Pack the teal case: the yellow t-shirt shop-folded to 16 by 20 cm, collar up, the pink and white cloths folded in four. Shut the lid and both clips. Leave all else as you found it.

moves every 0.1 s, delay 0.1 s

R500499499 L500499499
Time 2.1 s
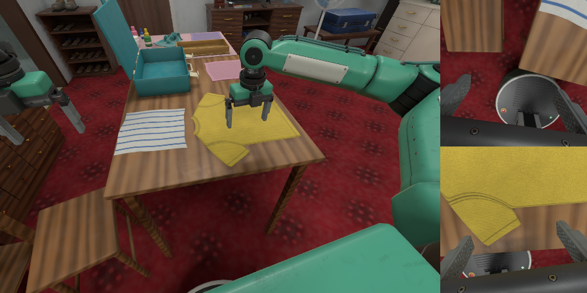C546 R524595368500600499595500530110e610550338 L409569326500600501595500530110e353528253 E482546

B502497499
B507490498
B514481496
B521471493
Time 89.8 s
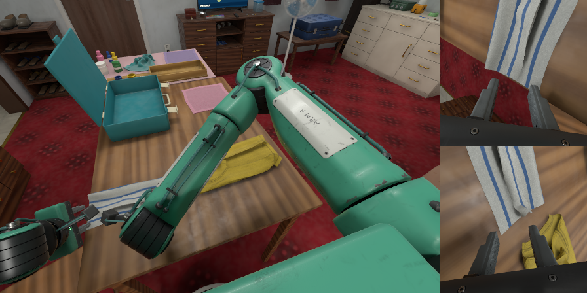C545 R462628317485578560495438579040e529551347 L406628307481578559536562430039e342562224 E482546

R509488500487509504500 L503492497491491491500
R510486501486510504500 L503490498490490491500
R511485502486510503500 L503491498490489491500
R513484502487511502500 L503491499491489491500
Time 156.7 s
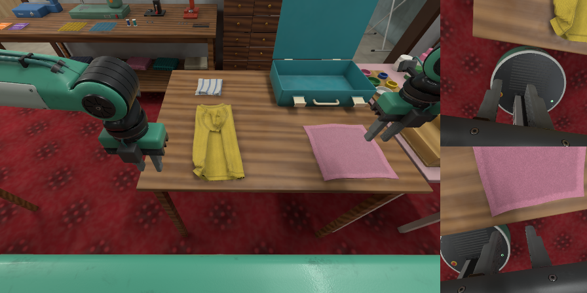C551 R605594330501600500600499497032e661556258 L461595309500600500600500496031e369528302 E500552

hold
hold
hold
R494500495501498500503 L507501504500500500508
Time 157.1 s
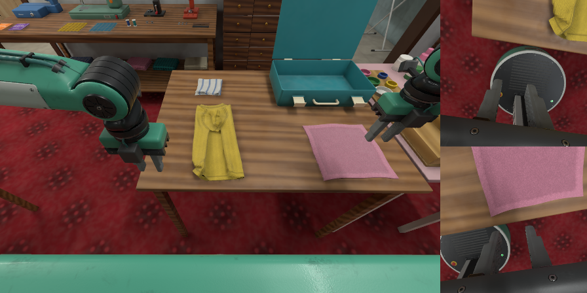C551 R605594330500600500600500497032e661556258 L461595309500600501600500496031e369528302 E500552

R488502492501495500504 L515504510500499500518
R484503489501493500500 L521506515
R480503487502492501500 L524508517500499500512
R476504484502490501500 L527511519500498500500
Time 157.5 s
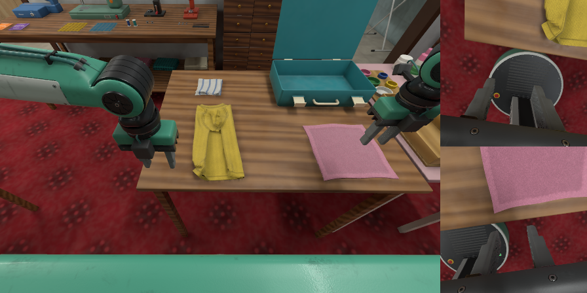C551 R599596326500600501600500505036e661556258 L468597314500600500600500497058e378529310 E500552

R474504483502489501504 L529514521501498500514
R472505482503488501500 L529517524501498499500e531505522
R470505481503488501500 L528519525500498499514
R469506479503487501500 L526522526
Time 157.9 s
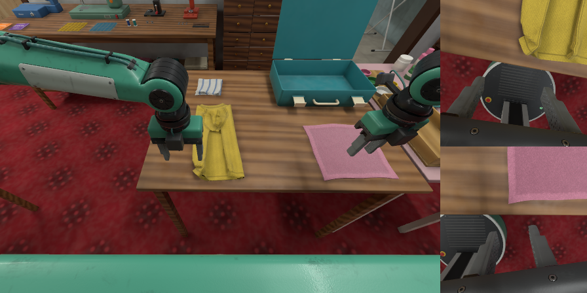C551 R586598318498600506597500523040e660557260 L482604325500600500600500501089e391531320 E500552

R468506479503487501505 L525524526501498500514
R468506480502487501500 L522525525501498500500
R469505481502487502500 L518525524500498499506
R476503485502490502500 L514526522500498499500
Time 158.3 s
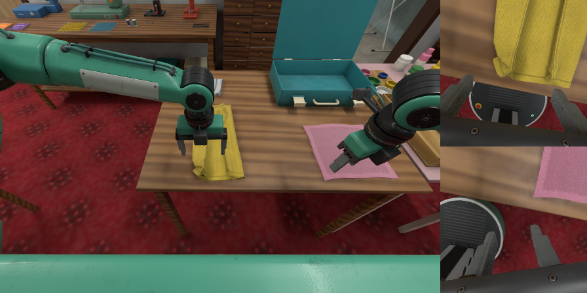C551 R575601311496600509592501540045e658559265 L491614335500600500600500503110e402538327 E500552

R489501493 L511523519
R497500498500499500500 L506513511
R499499499499500500503 L502504503501500500500
hold
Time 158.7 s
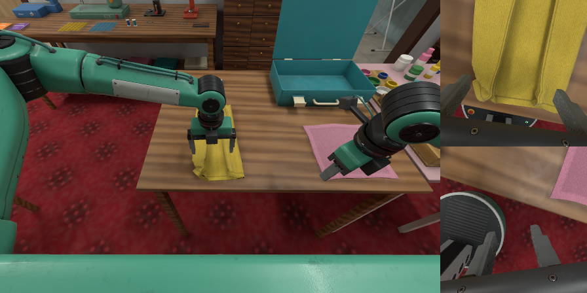C551 R570602308494599509589501546045e658559267 L496622342500600499600500504110e407543329 E500552

hold
hold
hold
L502504502
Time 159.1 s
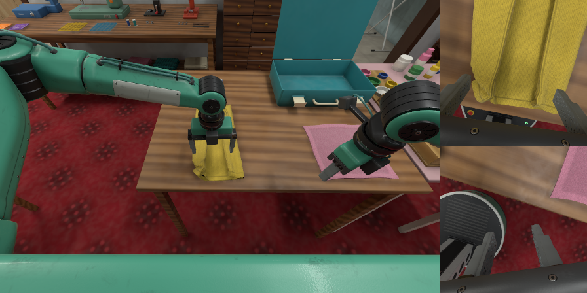C551 R570602308494599509589501546048e658559267 L496622342500600500600500505110e407543329 E500552

L504510504e508504503
L506515505
L506518505
L503520503
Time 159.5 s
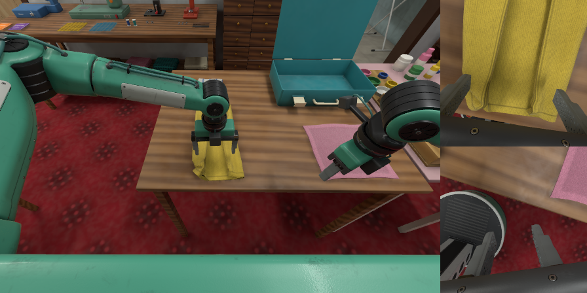C551 R570602308494599509589501546048e658559267 L498628344500600500600500505110e410546331 E500552

L501520501
L500517500
L500514500
L499507499
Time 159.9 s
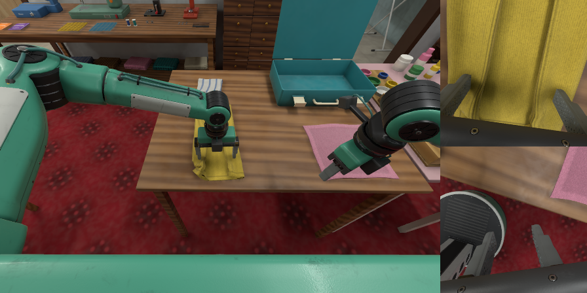C551 R570602308494599509589501546048e658559267 L499636345500600500600500505110e412551331 E500552

L499502499
hold
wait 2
L499499499500500500494
hold
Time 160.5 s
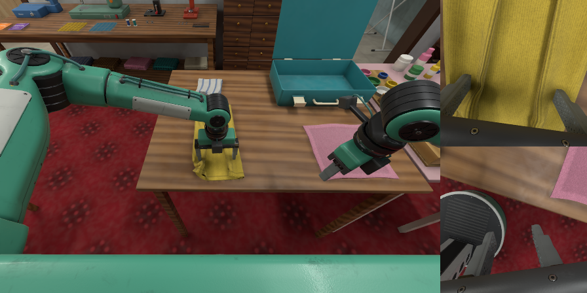C551 R570602308494599509589501546048e658559267 L499636345500600500600500505107e412551331 E500552

hold
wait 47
L499500499500500500493
hold
hold
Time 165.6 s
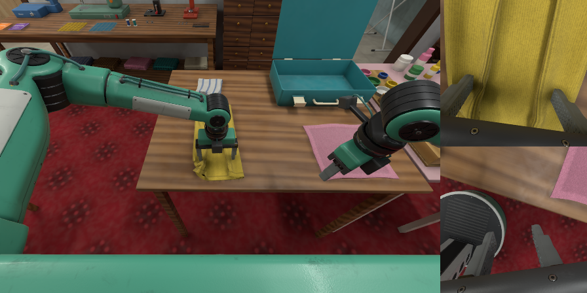C551 R570602308494599509589501546048e658559267 L499637345500600500600500505096e412551331 E500552

L500499499
L500499499500500499493
hold
hold
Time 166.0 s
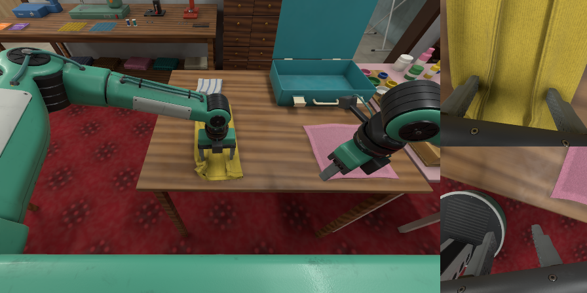C551 R570602308494599509589501546048e658559267 L499636345500600500600500505090e412551331 E500552

hold
L499499499501500500494
hold
L499499499500500500500
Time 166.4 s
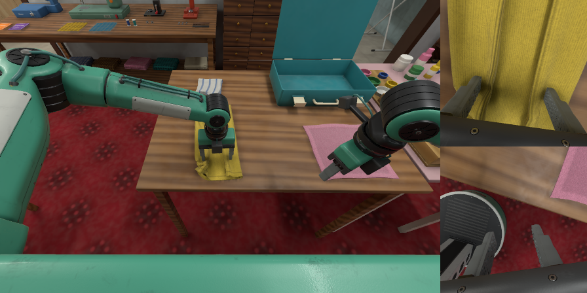C551 R570602308494599509589501546048e658559267 L499636345500600500600500505084e412551331 E500552

hold
hold
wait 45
L499500499500500500497
hold
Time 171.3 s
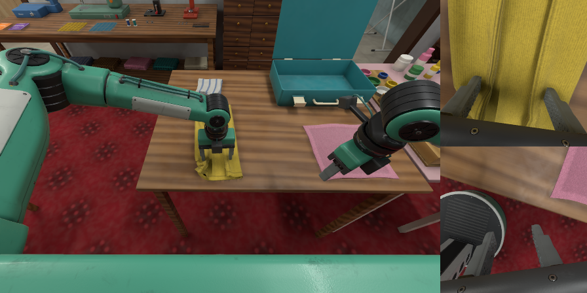C551 R570602308494599509589501546048e658559267 L499636345500600500600500505084e412551331 E500552

L499499499500500500497
hold
hold
hold
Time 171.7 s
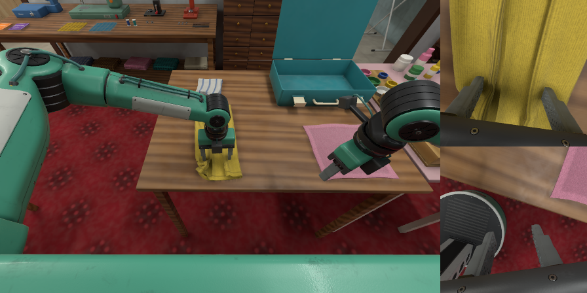C551 R570602308494599509589501546048e658559267 L499636345500600500600500505078e412551331 E500552

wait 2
L500500499500500500503
R499499499501500500503
R497499506500500499500e497497509 L499499499500500500497
R495499515498501499505
R492499524497502499500
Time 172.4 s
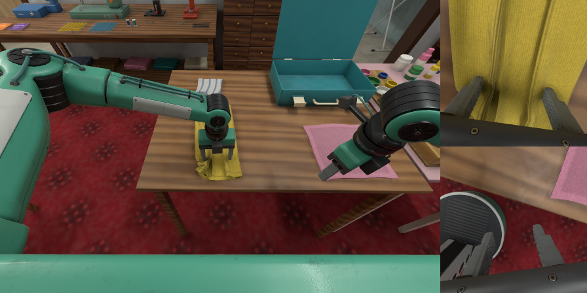C551 R570602310494599509589501545054e656559271 L499637345500600500600500505078e412551332 E500552

R490500528497502499500
R488500531497503499500
R487500533497503499506
R485501535496503498500 L499499499500500500503
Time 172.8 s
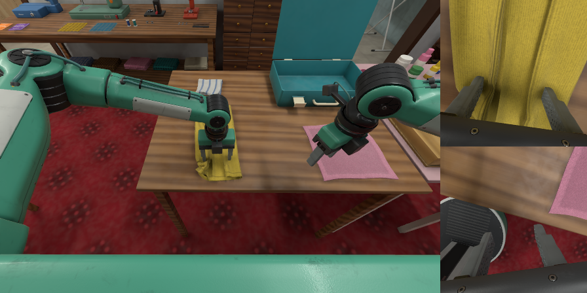C551 R566603323496600503591502542060e650561284 L499637345500600500600500505078e412552331 E500552

R483502537496503498504
R480502539495504498500 L499500500500500499497
R479503539495504498504e470501537
R477504538495504498500
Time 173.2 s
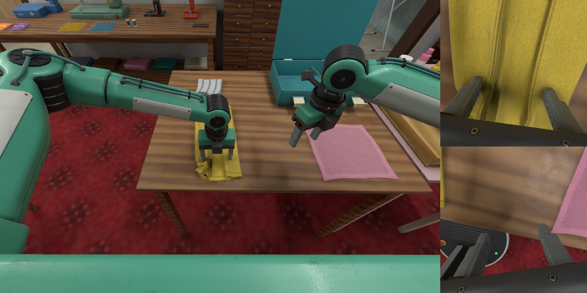C551 R559604340499600496593503537068e638563301 L499637345500600500600500505078e412552331 E500552

R475504537495505498504 L500499498
R473505536495505498500
R471507534495505498505
R470508531494505497500 L499499499501500500503
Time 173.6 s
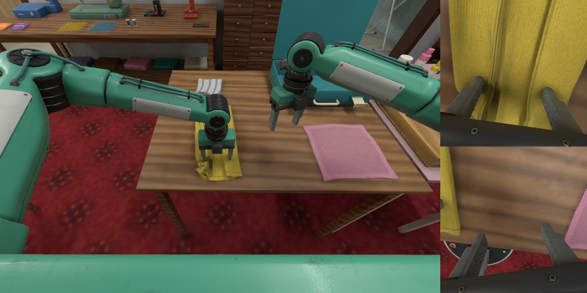C551 R548606356501599487595503530077e622564315 L499637345500600500600500505078e412552331 E500552

R469508527494504497504e458497527
R468509523494504498500e458495524 L499499499500500500497
R468509520494505498504e457500521
R468510515494505498500e458501518
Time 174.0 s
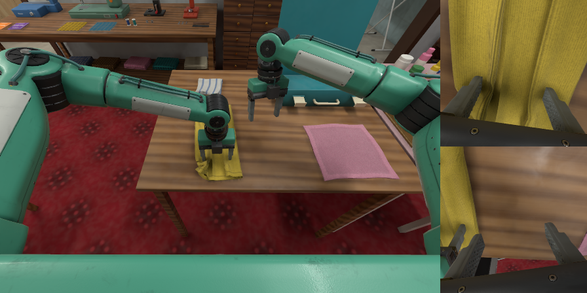C552 R535610368504597477597502523085e604563325 L499636345500600500600500505078e412551331 E500552

R468511511494505498503e459494516 L500500499
R468510507495505498500e460494514
R468509503495505498500
R464511499495504499500 L500499499500500500503
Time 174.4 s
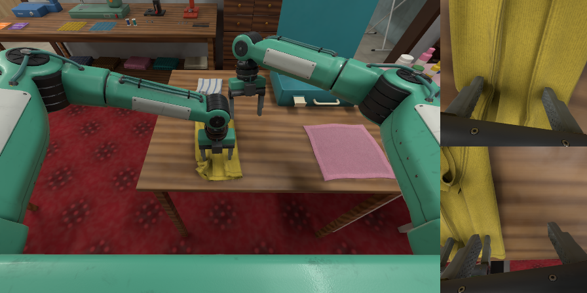C552 R522615373505595468599500516088e588561331 L499636345500600500600500505078e412551331 E500552

R459512498496504499500
R458513497496504499500
R461515496496504500500 L500500499500500500497
R470516497497504500500
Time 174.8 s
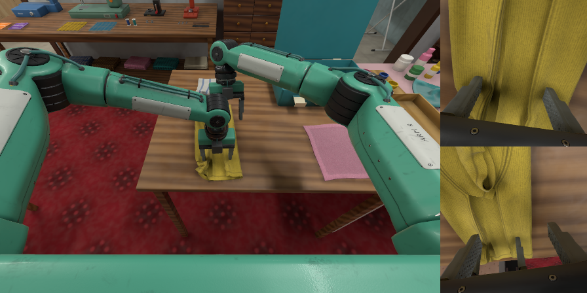C552 R505621373505592461600499509088e570566333 L499636345500600500600500505080e412551331 E500552

R480516498497504500500 L500499499
R490517498e484507499
R497518498
R501519499
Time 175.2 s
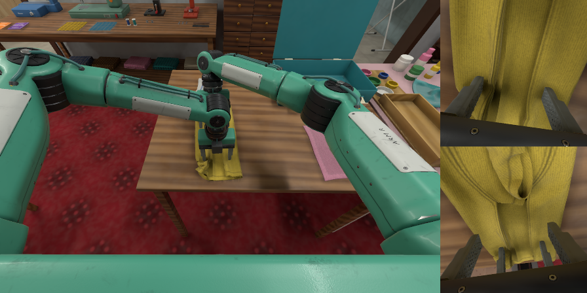C552 R497629372503590457600499505088e563570333 L499636345500600500600500505078e412551331 E500552

R501519499500501500500 L501500499500500500503
R500513499
L500499499500500500497
hold
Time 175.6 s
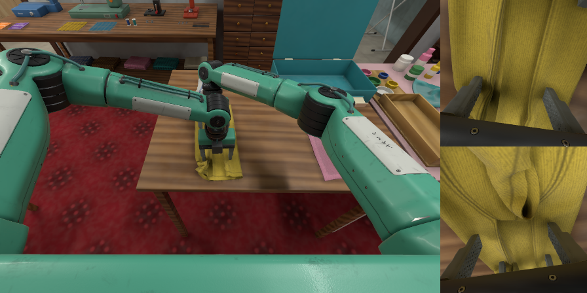C552 R497635372503590457600499504088e562573332 L499637345500600500600500505081e412551331 E500552

hold
R501499499
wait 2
L500499499501500500503
hold
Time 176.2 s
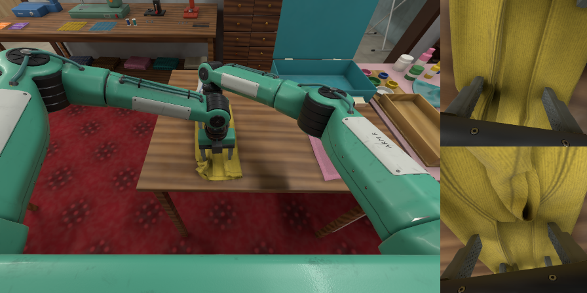C552 R497635372503590457600499504088e562573332 L499636345500600500600500505078e412551331 E500552

L500500499500500500497
R501499499
hold
L501499499
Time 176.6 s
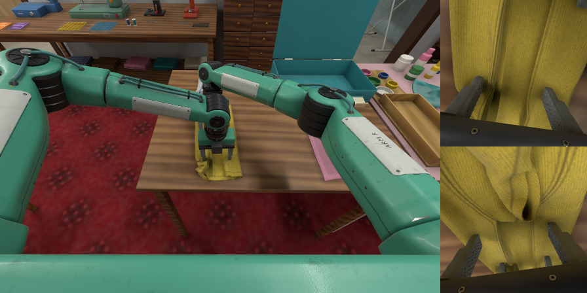C552 R497635372503590457600499504088e563573332 L499637345500600500600500505078e412551331 E500552

hold
hold
L500499499500500500503
hold
L500499499500500500497
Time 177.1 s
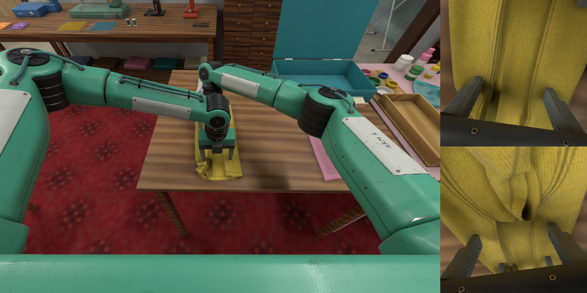C552 R497635372503590457600499504088e563573332 L499636345500600500600500505081e412551331 E500552

hold
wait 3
R501500499
R501501499
R501502499
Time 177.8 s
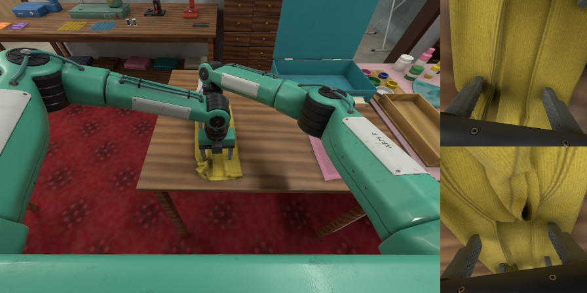C552 R497635372503590457600499504088e563573332 L499636345500600500600500505078e412551331 E500552

R500502498
R500502498
R500502499
hold
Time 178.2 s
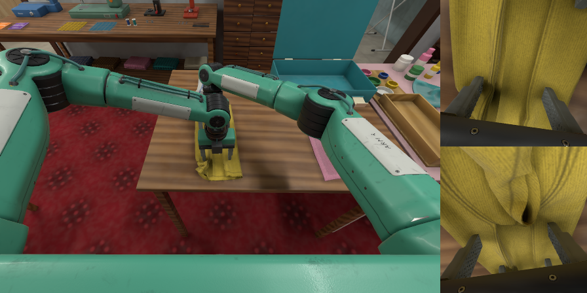C552 R497637372503590457600499504088e562574332 L499636345500600500600500505078e412551331 E500552

R501501499
R501501499
R500501499
hold
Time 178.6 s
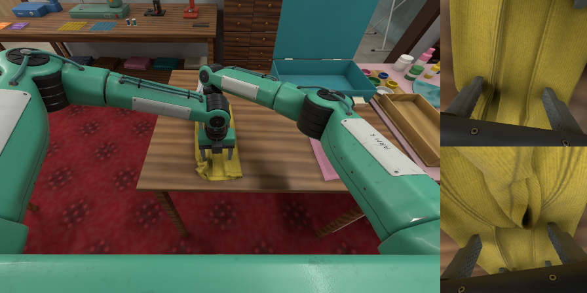C552 R497637372503590457600499504088e562575332 L499636345500600500600500505078e412551331 E500552

hold
R501500499
L500500499500500500503
R501501499 L500499497
L500499493e500497500
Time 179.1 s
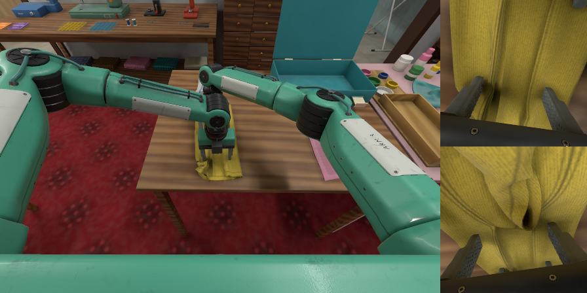C551 R497638373502590457600499504088e562575332 L499636344500600500600500505081e412551331 E500552

R500501499 L500499491
L500500489500500500504
L500500487
R501502499 L500500486500500500503
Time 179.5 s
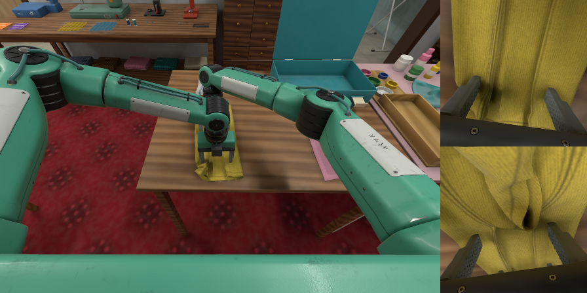C551 R497638373502590457600499504088e562575332 L499637341500600500600500504085e412550331 E500552

L500500485
R501501499 L500500484
L500500482
L500500481500500500505
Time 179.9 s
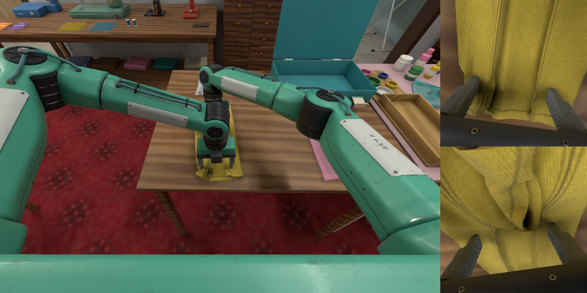C551 R497638373502590457600499505088e562575332 L499637335500600500600500504088e411550331 E500552

L499500480
L499500480e501498500
L499500480
L500499480500500500503
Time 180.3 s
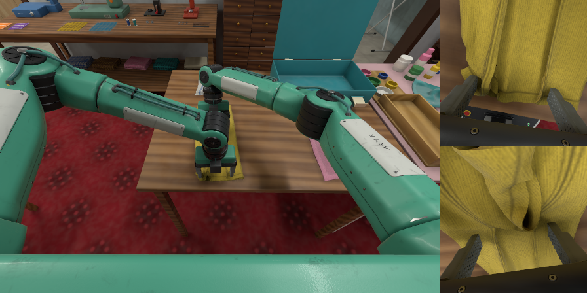C551 R497638373502590457600499505088e562575332 L498637326500600501600500504093e412549331 E500552

L500498481
L499497481
L499494482
L499490484499500500497
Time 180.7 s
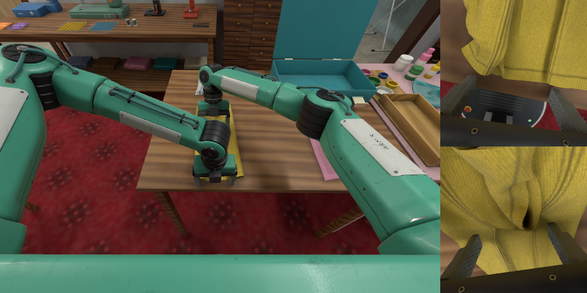C551 R497638373502590457600499504088e562575332 L498636318500600501600500504096e412549331 E500552

L499488488
L498488492500500501497
L497487494
L497487495
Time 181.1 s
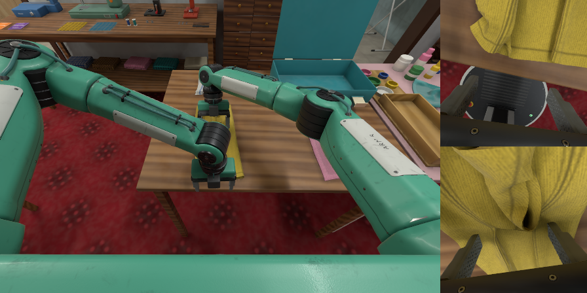C551 R497638373502590457600499504088e562575332 L497630313500600500600500504091e411546330 E500552

L497487496
L498488497500500500497e497490498
L498489498
L498491499
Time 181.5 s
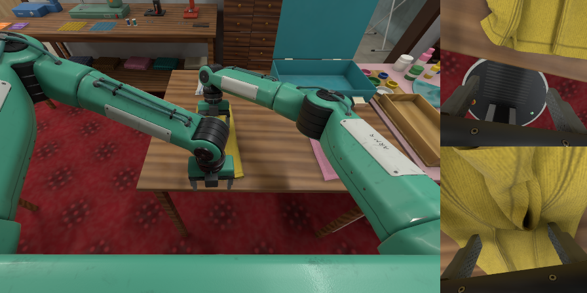C551 R497638373502590457600499504088e562575332 L496626312500600500600500504088e410542330 E500552

R500502499 L499494499
L500497499
hold
hold
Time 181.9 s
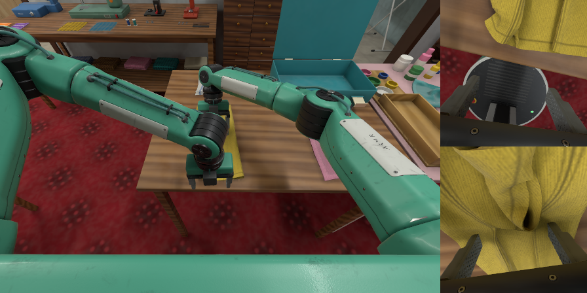C551 R497638373502590457600499504088e562575332 L495624312500600500600500504088e409542329 E500552

hold
R501501499
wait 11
R501501498
R500501496
R500501493
R501501490
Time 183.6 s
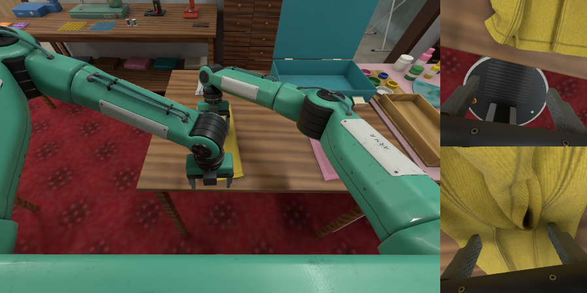C551 R497638371502590457600499504088e563575332 L495624312500600500600500504088e409542329 E500552

R501501488500501500500
R501501487
R500501486500501500500
R500501485500501500500
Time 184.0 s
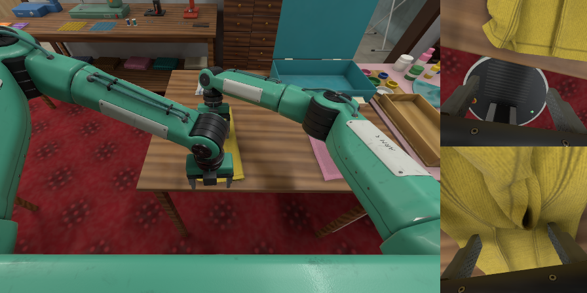C551 R497638367502590457600499503088e567576332 L495624312500600500600500504088e409542329 E500552

R501501484500502500500
R501502484
R500502484499501500500
R500501485499501500500
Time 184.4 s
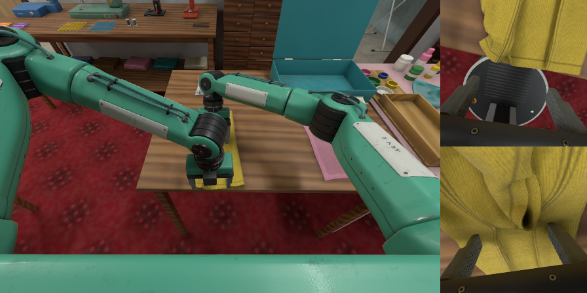C551 R497638361501590457600499501088e572577331 L495624312500600500600500504088e409542329 E500552

R500501485500501500500
R501502487500501500500
R501501488
R500501490499501500500
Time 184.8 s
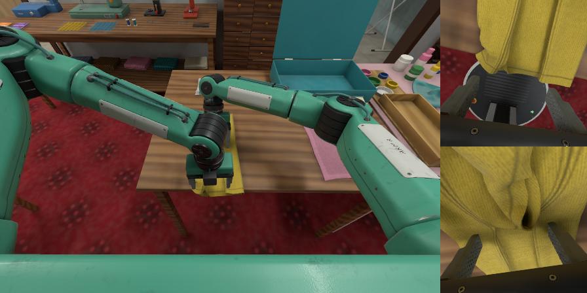C551 R497638356500591458600499500088e575578331 L495624312500600500600500504088e409542329 E500552

R500502492
R500501495
R500501496500500500500
hold
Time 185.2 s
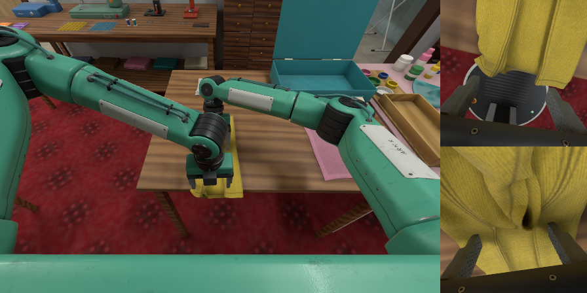C551 R497638355500590457600499499088e576579331 L495624312500600500600500504088e409542329 E500552

hold
hold
R501499498 L500497499
R501493498e499493500 L500491499e499493500
R501484498e499484500 L500482499e498485500
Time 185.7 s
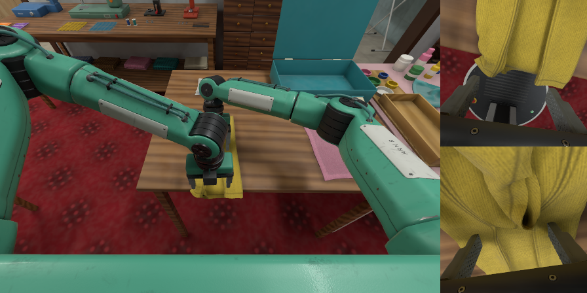C552 R497638354500590457600499499088e576578330 L495623312500600500600500504088e409541329 E500552

R500475499e499478500 L500476499e498479500
R500473499e499478500 L500474499e498478499
R500478499e498481500 L501478499e499480500
R501481499e498482500 L501481499e499482500
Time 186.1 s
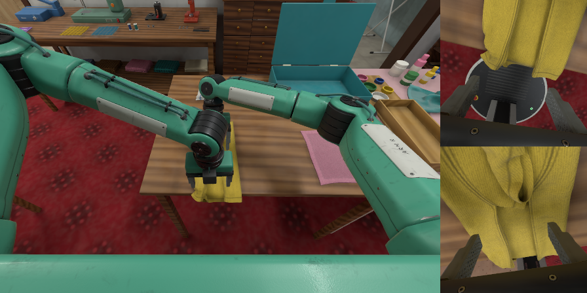C551 R497636354500590457600499499088e576578331 L495622312500600500600500504088e408540329 E500552

R501481499e498482500 L500482499e499483500
R500484499e498483499 L500485499e499484500
Re497490499 Le500491501
hold
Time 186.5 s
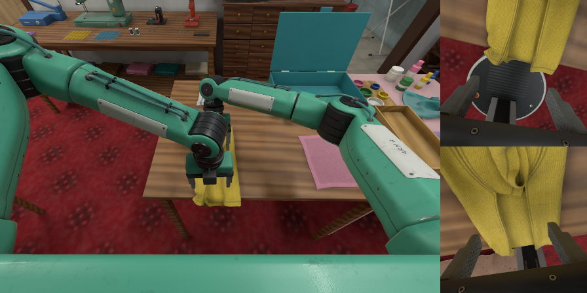C551 R497638354500590457600499499088e576579331 L495624312500600500600500504088e409542329 E500552

hold
hold
hold
R503498497502498500500 L498499499502501501500
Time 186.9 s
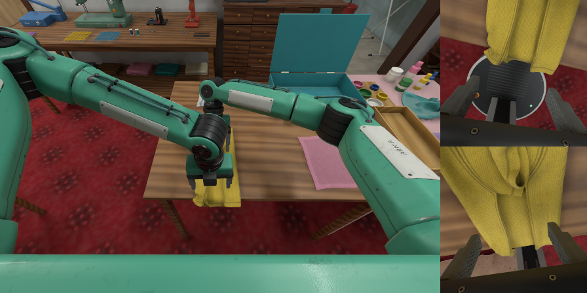C552 R497639354500590457600499499088e576579330 L495625312500600500600500504088e409542329 E500552

R505499496504496499500 L496500500503503502500
R507500495505495499500 L494501500504505502500
R507500494506494499500 L494502500505506502500
R507499493507493498500 L493502501505506503500
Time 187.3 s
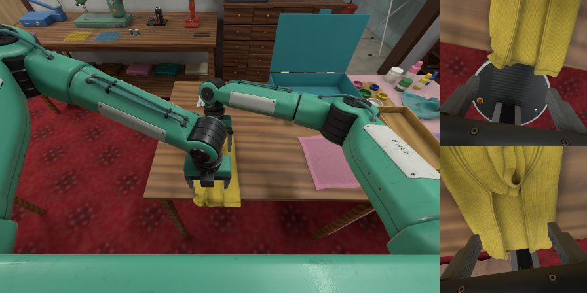C551 R499639352504593464600498506088e579578330 L493625312497600506600503498088e409541329 E500552

R508499493507492498497 L492502501505506504497
R509499493507492498500 L492502500506507504500
R509500492508492498500 L492503501507508504500
R509500491509491498500 L491504501507508504500
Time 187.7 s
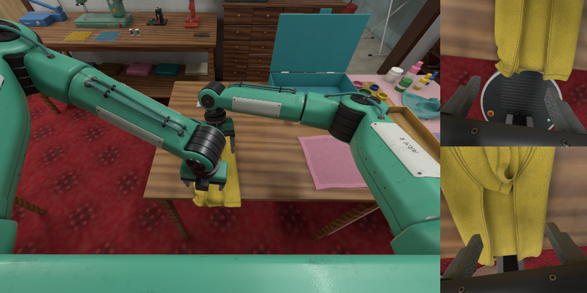C551 R503639349511596475598493518085e583575330 L489627313493599515599509488085e411539329 E500552

R510499491509490498500 L490504501507509504500
R510499491509490497500 L490504501508509504500
R510499490510490497500 L490504501509510505497
R511500490511489497500 L490504501509510505497
